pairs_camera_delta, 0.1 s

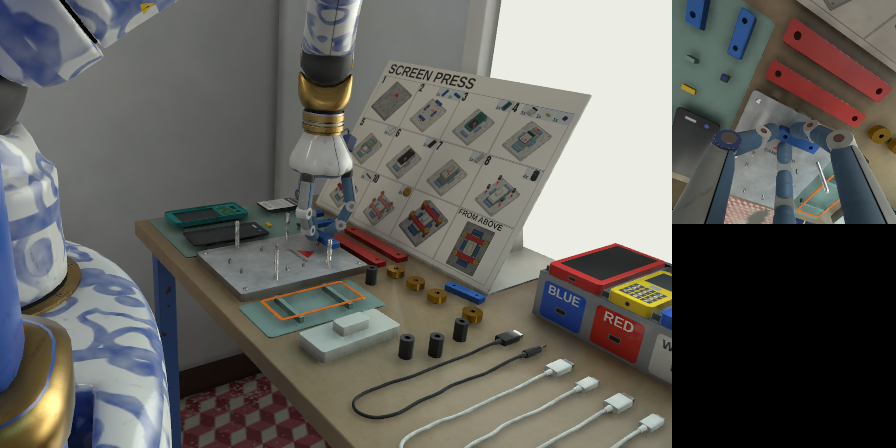R -27 7 900, -6 93 36, 55 33 -77, 15, tips 0 -15 146, 15 8 146, -13 8 146. Base. Camera 359, 6 -94 -35

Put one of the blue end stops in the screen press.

position x=+0 y=+3 z=+0 rotation rx=+2.3 ry=-0.3 rz=+1.2 grip=-15 thumb thumb_x=+0 thumb_y=+4 thumb_z=-1 index index_x=-6 index_y=-3 index_z=-2 middle middle_x=+6 middle_y=-3 middle_z=-3
